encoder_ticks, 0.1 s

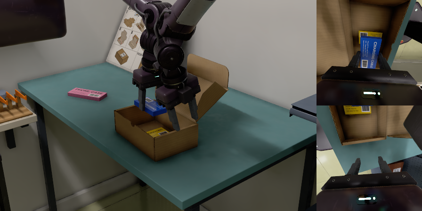R joints 89 42 -125 114 -51 -29 67, 417 -172 132, 25 0 -97, 97 -1 25, 54. L joints 80 4 -113 81 -73 -8 78, 423 15 114, -1 14 -99, -100 0 1, 51. Torso joints 857. Base. Camera -221 -1006 635, 50 77 -40, 83 -56 -2
3061,2526,625,3351,1466,1722,2806,54,2956,2096,765,2964,1214,1957,2938,51,857,0,0,2048

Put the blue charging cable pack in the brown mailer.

3061,2524,626,3350,1465,1722,2807,54,2903,2037,741,2863,1253,1947,2908,47,857,0,0,2048
